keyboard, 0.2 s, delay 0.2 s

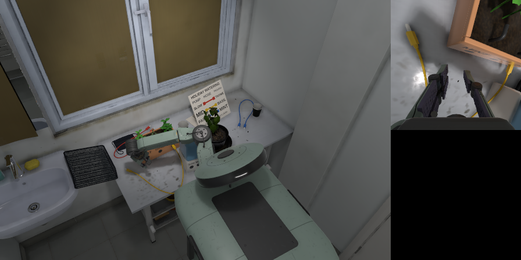R -287 1322 1091, 13 92 36, 63 -36 69, 32. Base. Camera 1404, 0 70 72, 100 0 0

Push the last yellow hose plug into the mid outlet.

> a36 f2 w2 k6 q5 j5
